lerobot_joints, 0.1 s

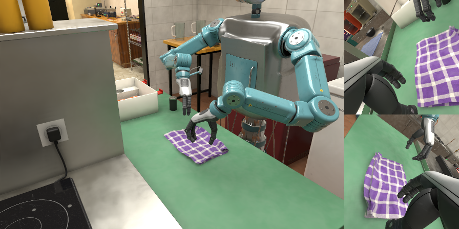R joints 58 36 -66 124 51 -70 20, 397 -41 101, 0 0 -100, 52 85 0, 49, tips 15 15 125, 21 79 126, 4 79 125. L joints 44 45 -34 105 70 -74 -21, 493 206 101, 0 1 -100, -54 84 0, 49, tips 15 -15 124, 21 -78 125, 4 -79 125. Torso joints 310. Base. Camera 986 865 601, -44 -78 -44, -86 50 -3
{"right_j1.pos": 58.3, "right_j2.pos": 36.5, "right_j3.pos": -66.5, "right_j4.pos": 124.4, "right_j5.pos": 51.1, "right_j6.pos": -70.2, "right_j7.pos": 19.9, "right_grip.pos": 51, "right_thumb_x.pos": 14.8, "right_thumb_y.pos": 14.8, "right_thumb_z.pos": 124.6, "right_index_x.pos": 21.4, "right_index_y.pos": 78.7, "right_index_z.pos": 125.7, "right_middle_x.pos": 3.9, "right_middle_y.pos": 78.7, "right_middle_z.pos": 125.3, "left_j1.pos": 43.7, "left_j2.pos": 44.5, "left_j3.pos": -33.7, "left_j4.pos": 104.6, "left_j5.pos": 70.5, "left_j6.pos": -74.3, "left_j7.pos": -21.0, "left_grip.pos": 51, "left_thumb_x.pos": 15.0, "left_thumb_y.pos": -14.8, "left_thumb_z.pos": 123.8, "left_index_x.pos": 21.2, "left_index_y.pos": -78.3, "left_index_z.pos": 125.3, "left_middle_x.pos": 4.1, "left_middle_y.pos": -78.6, "left_middle_z.pos": 125.0, "t1.pos": 310.1, "forward.pos": 0.0, "left.pos": 0.0, "turn_left.pos": 0.0}

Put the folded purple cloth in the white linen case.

{"right_j1.pos": 58.5, "right_j2.pos": 35.9, "right_j3.pos": -66.8, "right_j4.pos": 123.9, "right_j5.pos": 51.4, "right_j6.pos": -69.9, "right_j7.pos": 19.1, "right_grip.pos": 51, "right_thumb_x.pos": 15.0, "right_thumb_y.pos": 14.4, "right_thumb_z.pos": 124.6, "right_index_x.pos": 20.9, "right_index_y.pos": 79.3, "right_index_z.pos": 125.8, "right_middle_x.pos": 3.8, "right_middle_y.pos": 78.9, "right_middle_z.pos": 125.0, "left_j1.pos": 43.9, "left_j2.pos": 43.9, "left_j3.pos": -34.2, "left_j4.pos": 104.5, "left_j5.pos": 70.5, "left_j6.pos": -74.4, "left_j7.pos": -21.6, "left_grip.pos": 51, "left_thumb_x.pos": 15.2, "left_thumb_y.pos": -14.2, "left_thumb_z.pos": 124.3, "left_index_x.pos": 20.6, "left_index_y.pos": -79.0, "left_index_z.pos": 124.9, "left_middle_x.pos": 4.2, "left_middle_y.pos": -78.6, "left_middle_z.pos": 125.0, "t1.pos": 310.0, "forward.pos": 0.0, "left.pos": 0.0, "turn_left.pos": 0.0}
